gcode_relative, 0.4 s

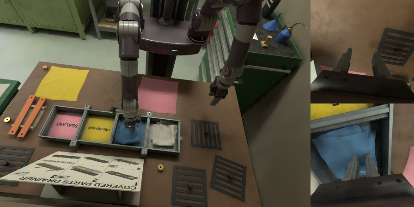R 555 -123 25, 0 -1 -100, -100 0 0, 21. L 384 296 125, 0 0 -100, 100 0 0, 54. Base. Camera 889 -33 812, -53 2 -85, -9 99 8

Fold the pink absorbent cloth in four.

T1 G91 G1 X-3.5 Y15.3 Z0.2
